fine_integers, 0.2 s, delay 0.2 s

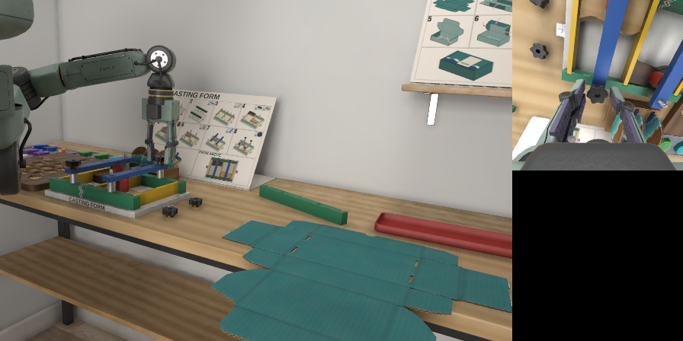R 664 -29 956, 0 0 -100, -20 98 0, 42. Base. Camera -202 -747 1173, 87 44 -22, 46 -89 6
66380,-2909,95645,3179,-31226,-59,4198,0,0,0

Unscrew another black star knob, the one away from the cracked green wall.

66347,-2934,95637,-5206,-30939,6,4202,-9,6,-1
